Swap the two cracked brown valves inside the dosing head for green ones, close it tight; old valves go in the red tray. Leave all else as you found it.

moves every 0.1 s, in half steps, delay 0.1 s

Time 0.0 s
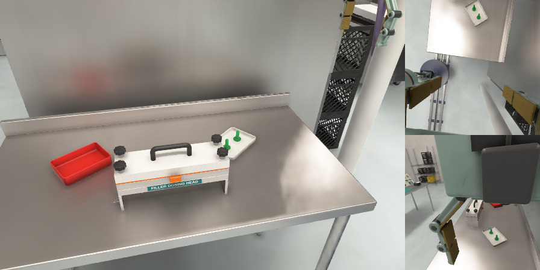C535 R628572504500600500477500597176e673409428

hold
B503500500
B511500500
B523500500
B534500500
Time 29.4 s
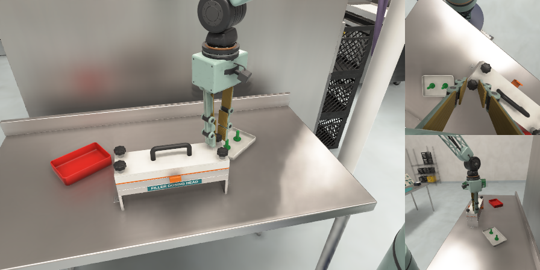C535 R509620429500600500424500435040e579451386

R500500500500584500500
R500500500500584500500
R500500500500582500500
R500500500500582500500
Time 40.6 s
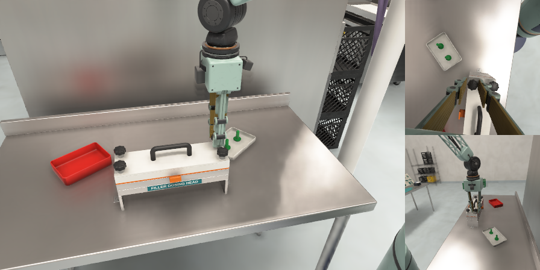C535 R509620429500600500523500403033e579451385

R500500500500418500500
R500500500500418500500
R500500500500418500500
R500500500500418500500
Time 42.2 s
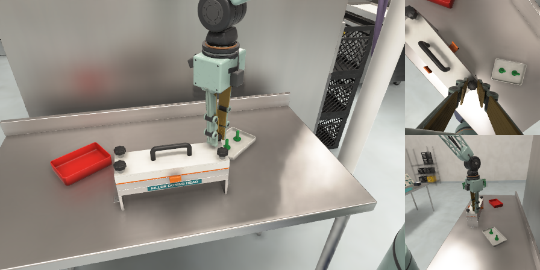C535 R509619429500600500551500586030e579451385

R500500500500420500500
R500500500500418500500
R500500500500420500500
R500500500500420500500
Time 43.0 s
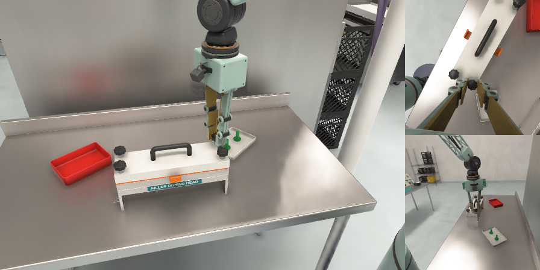C535 R509619429500600500438500579030e579451385

R500500500500420500500
R500500500500418500500
R500500500500418500500
R500500500500420500500
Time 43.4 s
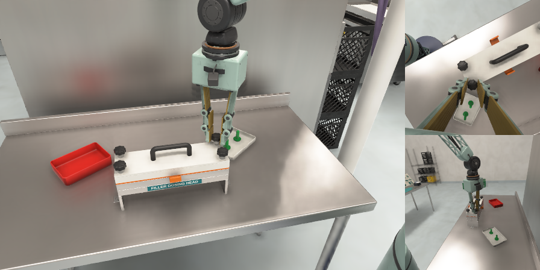C535 R509619429500600500405500530030e579451385

R500500500500420500500
R500500500500420500500
R500500500500420500500
R500500500500420500500
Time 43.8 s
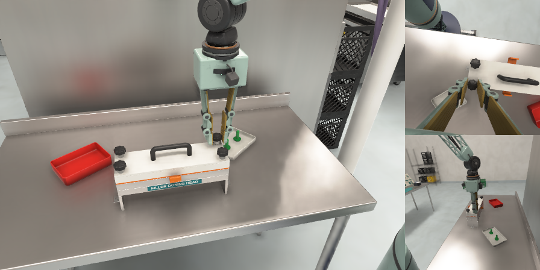C535 R509619429500600500404500471030e579451385

R501500502500424500500
R500496500500452500500
R500492500
R500492500
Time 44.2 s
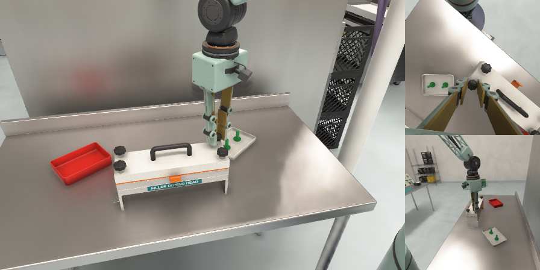C535 R509619429500600500430500428030e579451385

hold
hold
R502482499500504500500
R504464501500512500500
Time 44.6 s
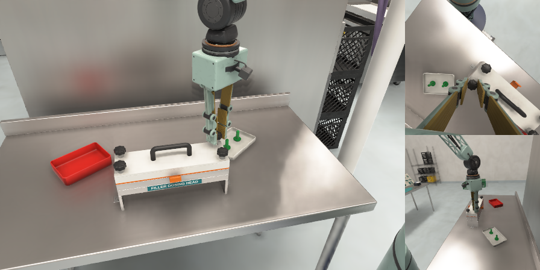C535 R509618429500600500431500428030e580450385

R518462504500536500500
R534482508500558500500
R555510513498572501500
R571536517500576500500
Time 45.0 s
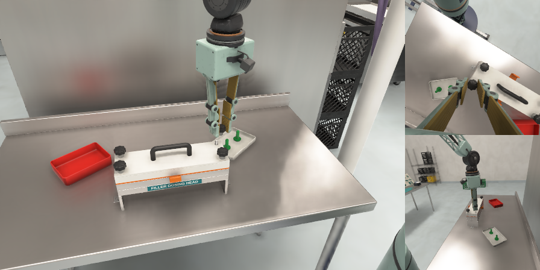C535 R512612430500600500415500447030e586447383

R575560517499576498500
R570574515501576496500
R559588514501578496500
R550594511501578497500
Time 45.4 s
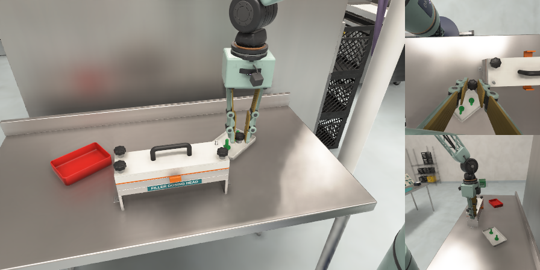C535 R527623433499600499400499501030e588448388

R538596506501578497500
R527592504502574499500
R513576502502556499500
R506556500502536499500
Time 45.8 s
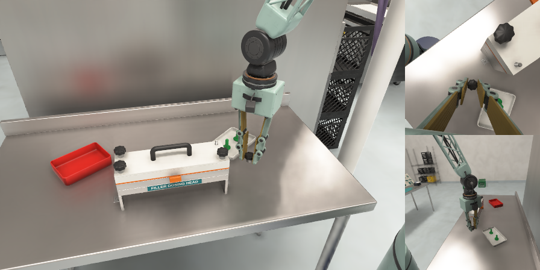C535 R536644435500600499417500556030e579455399

R502536499502518499500
R500526500
R500512500
R500504500500500500500
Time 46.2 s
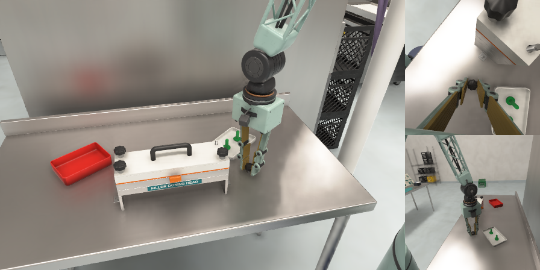C535 R537653435500600500428500569030e573460405

hold
hold
R500504500500500500515
hold
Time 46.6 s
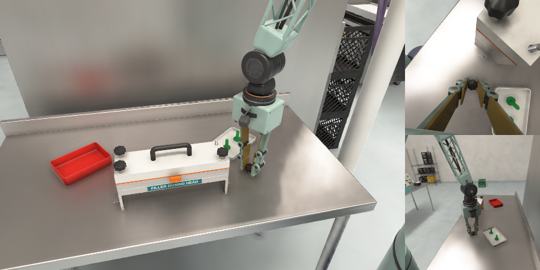C535 R537653435500600500428500569030e573460405

hold
hold
R500486500
R500466500500504500500
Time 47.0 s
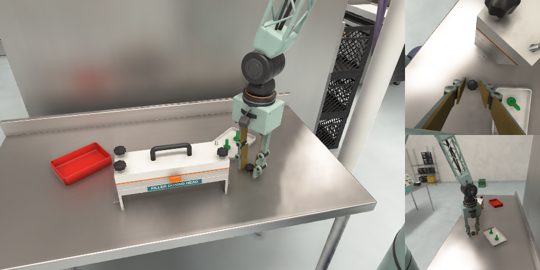C535 R537654435500600500428500569045e572461405

R499442498500520500500
R497430499500546500500
R494426494500564500500
R488428489499574498500
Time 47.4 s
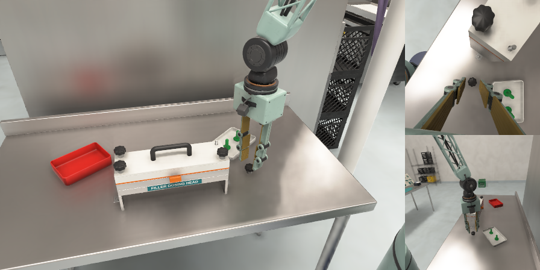C535 R536643435500600500440500580045e580455398

R482430485499578498500
R477434482498576501500
R473438477498574501500
R470442474497574499500
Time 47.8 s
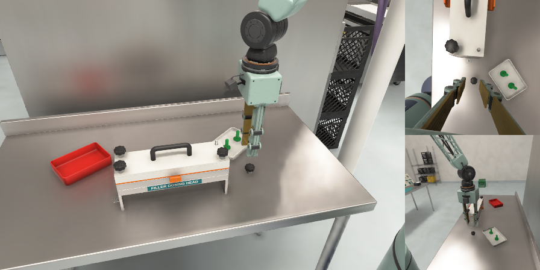C535 R533628432500600501491499600045e588448388

R467446471497574499500
R464448468498574501500
R461452465498574501500
R458458463498572501500
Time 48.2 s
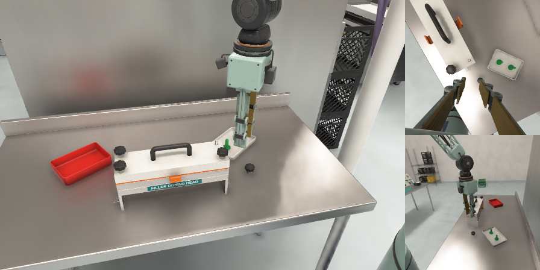C535 R526616426500600501545499589045e592445380

R458464461498570501500
R458472461498570501500
R456484462498572501500
R465502470498558501500
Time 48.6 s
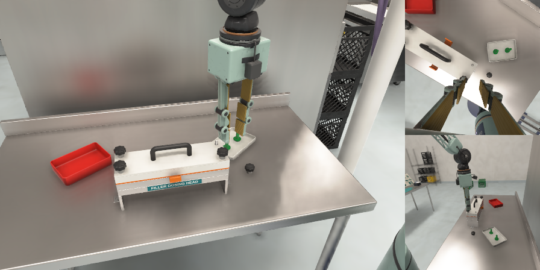C535 R518608418501600501584499554045e593443374

R479518482498534501500
R494522494497514503500
hold
hold
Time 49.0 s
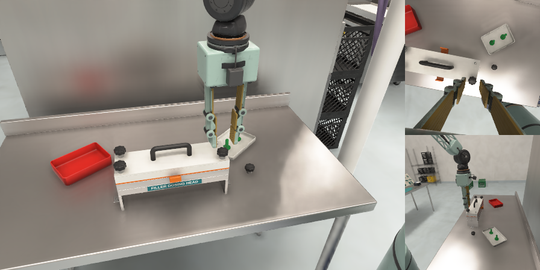C535 R512610413501600501596499527045e588445374

R500500500
R500502500500500500500
hold
hold
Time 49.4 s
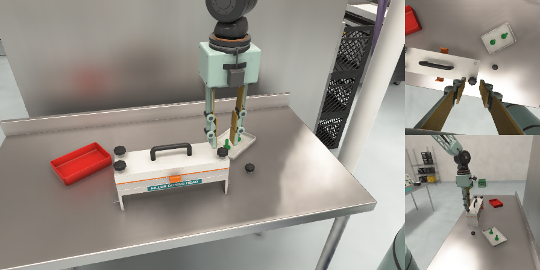C535 R512610414500600500596500527045e589445374

hold
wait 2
R500514500
R499528498
R498538501
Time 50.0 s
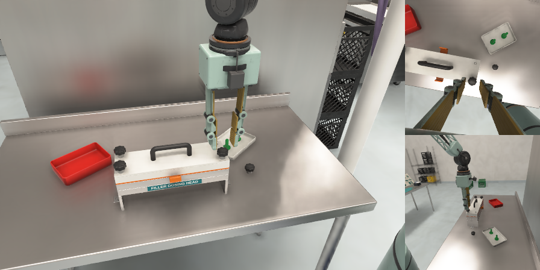C535 R513612414500600500596500527045e588445374

R500536500
R500530500
R500522500
R502510499
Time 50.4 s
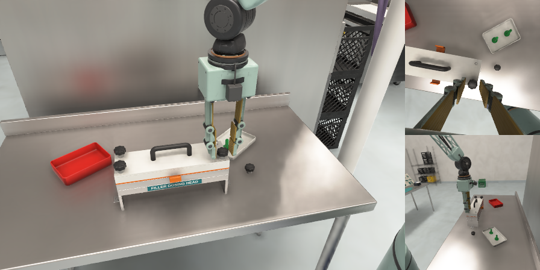C535 R512619413500600500596500527045e583447377

R500504500
hold
R500500500500500500460
R500500500500500500460
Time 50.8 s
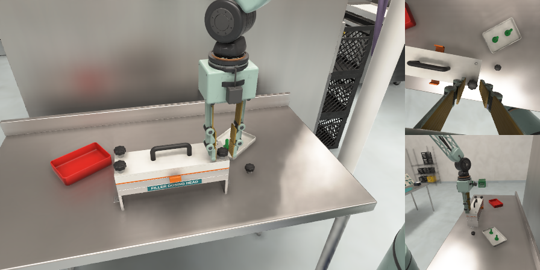C535 R512620413500600500596500527045e582448377

R500500500500500500460
R500500500500500500460
R500500500500500500468
hold
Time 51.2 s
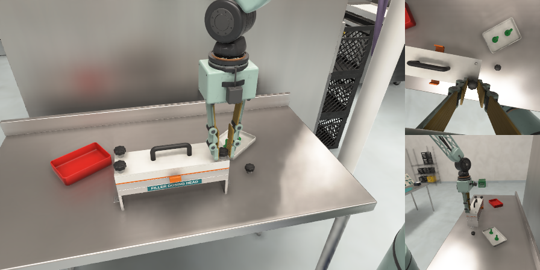C535 R512620413500600500596500527030e582448377

hold
hold
R500500500500468500500
R500500500500436500500
R500500500500422500500
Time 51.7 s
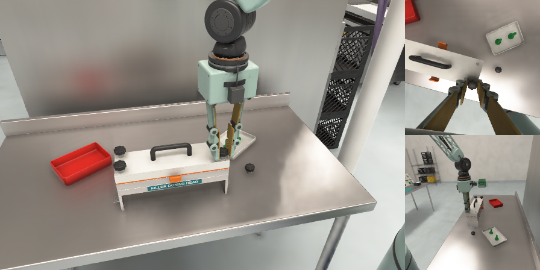C535 R512620413500600500591500542030e582448377

R500500500500422500500
R500500500500422500500
R500500500500424500500
R500500500500424500500
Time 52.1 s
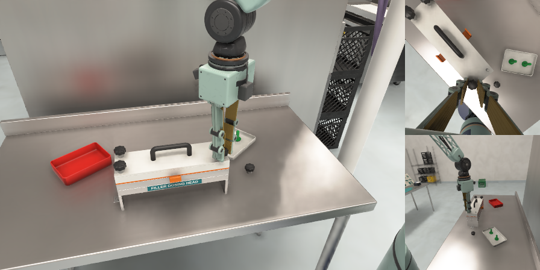C535 R512620413500600500553500585030e582448377

R500500500500422500500
R500500500500422500500
R500500500500424500500
R500500500500424500500
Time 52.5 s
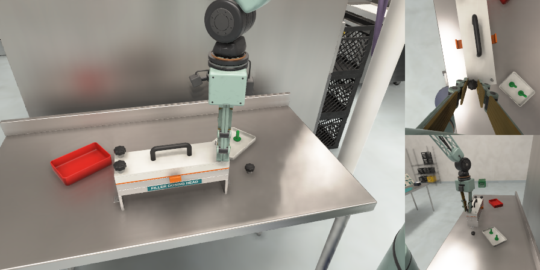C535 R512620413500600500498500600030e582448377

R500500500500422500500
R500500500500422500500
R500500500500422500500
R500500500500424500500
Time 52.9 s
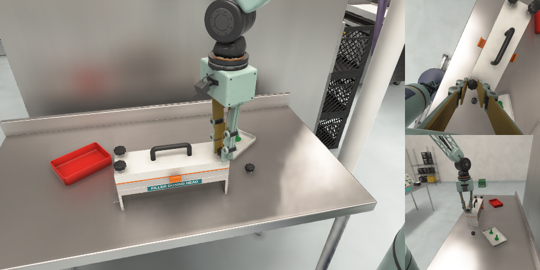C535 R512620414500600500444500583030e582448377

R500500500500424500500
R500500500500424500500
R500500500500422500500
R500500500500422500500
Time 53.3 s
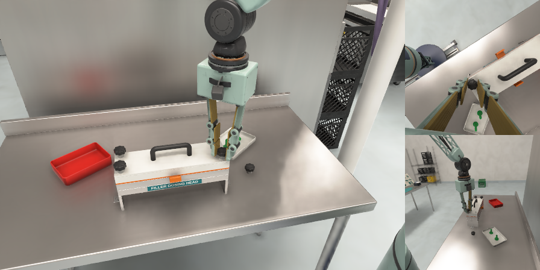C535 R512620414500600500408500539030e582448377

R500500500500422500500
R500500500500424500500
R500500500500424500500
R500500500500424500500
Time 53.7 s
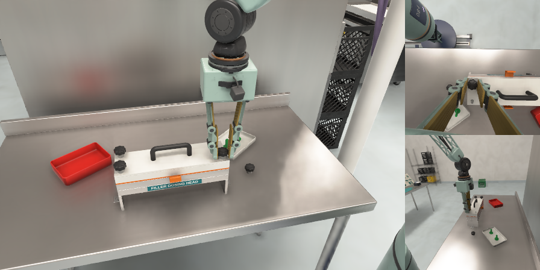C535 R512620414500600500402500483030e582448377

R500500500500422500500
R500500500500422500500
R500500500500428500500
R500500500500454500500
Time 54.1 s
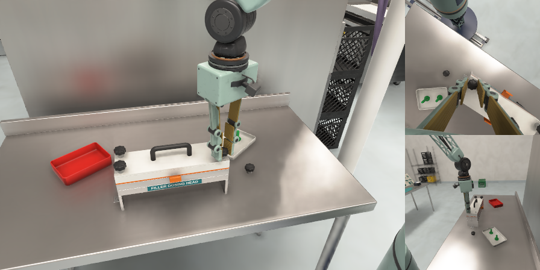C535 R512620414500600500427500432030e582448377

hold
hold
hold
R500500500500534500510
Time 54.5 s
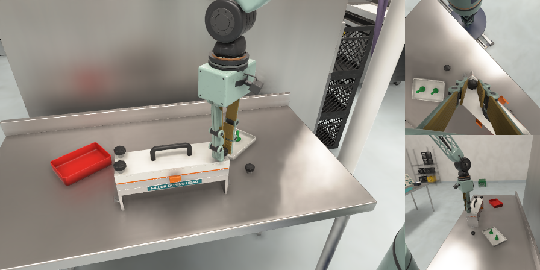C535 R512620414500600500437500422030e582448377

R500500500500568500508
R500500500500582500500
R500500500500582500500
R500500500500580500500
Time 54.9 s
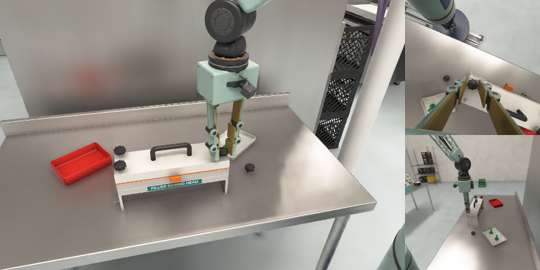C535 R512620414500600500408500460038e582448377

R500500500500580500500
R500500500500582500500
R500500500500582500500
R500500500500582500500
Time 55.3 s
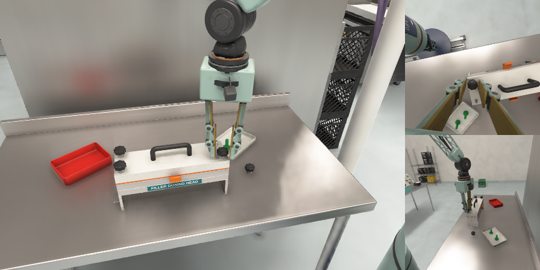C535 R512620414500600500402500519038e582448377

R500500500500582500500
R500500500500580500500
R500500500500580500500
R500500500500580500500
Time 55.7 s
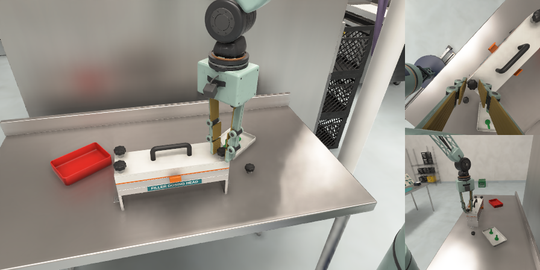C535 R512620414500600500430500571038e582448377

R500500500500582500500
R500500500500582500500
R500500500500580500500
R500500500500580500500
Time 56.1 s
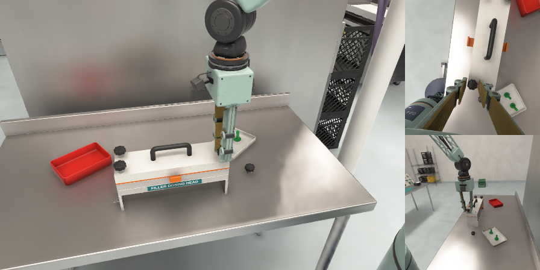C535 R512620414500600500483500599038e582448377

R500500500500582500500
R500500500500580500500
R500500500500580500500
R500500500500582500500
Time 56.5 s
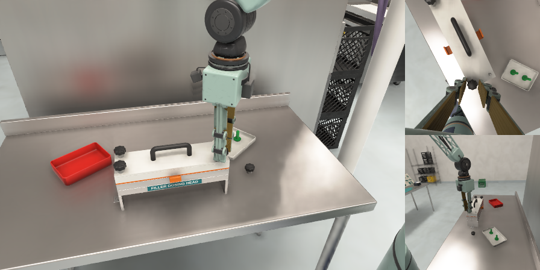C535 R512620414500600500542500591038e582448377

R500500500500582500500
R500500500500580500500
R500500500500580500500
R500500500500582500500
